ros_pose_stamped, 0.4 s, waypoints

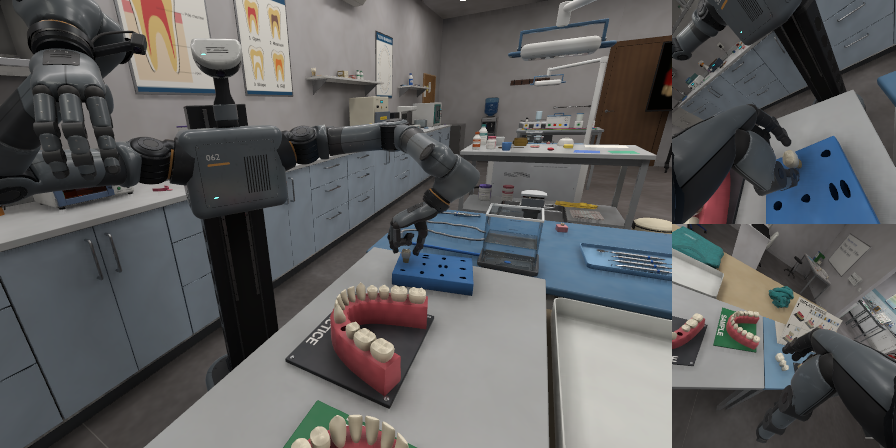R 547 -260 365, 0 0 -100, 100 0 0, 96, tips 17 -13 122, 29 106 123, 6 107 125, -18 107 121. L 488 305 69, -2 -2 -100, 61 79 -3, 20, tips 17 -21 123, 26 -71 125, 6 -44 75, -13 -40 67. Base. Camera 1055 -202 410, -83 45 -33, 49 87 -5
right_pose: {position: {x: 0.5475, y: -0.2602, z: 0.3654}, orientation: {x: -0.707, y: -0.707, z: 0.000, w: 0.000}}
right_gripper: {position: 0.0960}
right_thumb: {thumb_x: 0.0168, thumb_y: -0.0127, thumb_z: 0.1219}
right_index: {index_x: 0.0291, index_y: 0.1060, index_z: 0.1235}
right_middle: {middle_x: 0.0056, middle_y: 0.1070, middle_z: 0.1246}
right_ring: {ring_x: -0.0180, ring_y: 0.1068, ring_z: 0.1211}
left_pose: {position: {x: 0.4882, y: 0.3054, z: 0.0688}, orientation: {x: -0.321, y: -0.947, z: 0.011, w: 0.008}}
left_gripper: {position: 0.0197}
left_thumb: {thumb_x: 0.0166, thumb_y: -0.0213, thumb_z: 0.1231}
left_index: {index_x: 0.0257, index_y: -0.0713, index_z: 0.1248}
left_middle: {middle_x: 0.0056, middle_y: -0.0438, middle_z: 0.0749}
left_ring: {ring_x: -0.0131, ring_y: -0.0401, ring_z: 0.0666}
base: {forward: 0.0000, left: 0.0000, turn_left: 0.000}

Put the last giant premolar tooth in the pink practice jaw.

right_pose: {position: {x: 0.5475, y: -0.2603, z: 0.3653}, orientation: {x: -0.707, y: -0.707, z: 0.000, w: 0.000}}
left_pose: {position: {x: 0.4886, y: 0.3053, z: 0.0645}, orientation: {x: -0.321, y: -0.947, z: 0.011, w: 0.008}}
left_thumb: {thumb_x: 0.0167, thumb_y: -0.0213, thumb_z: 0.1231}
left_index: {index_x: 0.0257, index_y: -0.0714, index_z: 0.1248}
left_middle: {middle_x: 0.0056, middle_y: -0.0439, middle_z: 0.0746}
left_ring: {ring_x: -0.0132, ring_y: -0.0401, ring_z: 0.0667}
